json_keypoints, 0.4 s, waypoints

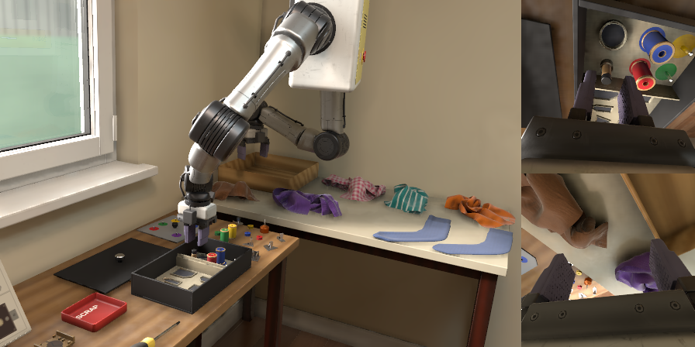R 291 -312 197, 0 1 -100, -62 -78 -1, 94. L 291 275 82, 0 0 -100, -98 21 0, 30. Base. Camera -171 1535 638, 22 -94 -26, -97 -24 6
{"right": {"points": [290.1, -312.7, 317.4, 326.1, -267.4, 197.8, 255.2, -356.7, 197.0]}, "left": {"points": [290.8, 275.1, 201.5, 266.4, 280.5, 81.5, 315.4, 270.1, 81.5]}, "base": [0.0, 0.0, 0.000]}

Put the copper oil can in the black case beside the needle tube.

{"right": {"points": [290.3, -313.0, 317.2, 326.3, -267.8, 197.6, 255.4, -357.1, 196.9]}, "left": {"points": [235.2, 127.1, 218.0, 198.0, 135.1, 98.0, 272.4, 119.4, 98.0]}, "base": [0.1, 0.0, 0.000]}
